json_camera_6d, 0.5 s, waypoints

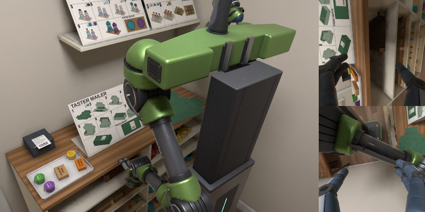R 333 -302 1145, -2 92 39, -59 -32 74, 110, tips 0 -64 146, 12 63 147, -12 63 147. L -170 327 1205, -50 5 87, 25 96 9, 110, tips 0 64 146, 12 -63 147, -12 -63 147. Base. Camera 1845, 6 -83 -56
{"right": {"position": [0.333, -0.302, 1.145], "rotation": [-0.804, 0.213, -0.555, -0.594, -0.325, 0.736], "gripper": 0.110, "thumb": [0.000, -0.064, 0.146], "index": [0.012, 0.063, 0.147], "middle": [-0.012, 0.063, 0.147]}, "left": {"position": [-0.170, 0.327, 1.205], "rotation": [0.831, -0.265, 0.490, 0.253, 0.963, 0.092], "gripper": 0.110, "thumb": [0.000, 0.064, 0.146], "index": [0.012, -0.063, 0.147], "middle": [-0.012, -0.063, 0.147]}, "base": [0.000, 0.000, 0.000]}

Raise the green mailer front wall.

{"right": {"position": [0.318, -0.274, 1.146], "rotation": [-0.822, -0.054, -0.568, -0.537, 0.407, 0.739], "gripper": 0.087, "thumb": [0.000, -0.051, 0.146], "index": [0.012, 0.050, 0.147], "middle": [-0.012, 0.050, 0.147]}, "left": {"position": [-0.172, 0.251, 1.233], "rotation": [0.881, -0.210, 0.424, 0.224, 0.975, 0.019], "gripper": 0.087, "thumb": [0.000, 0.050, 0.146], "index": [0.012, -0.051, 0.147], "middle": [-0.012, -0.051, 0.147]}, "base": [0.000, 0.000, 0.000]}
